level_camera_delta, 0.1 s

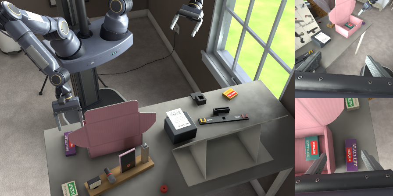R -328 1049 841, 13 89 -44, -96 1 -27, 85. L 181 847 1286, -45 56 -69, -82 3 57, 110. Base. Camera 1179, 1 72 69, 100 -1 0

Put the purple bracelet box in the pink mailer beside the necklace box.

R460517501500502501500 L500500500500500500500 B500500500
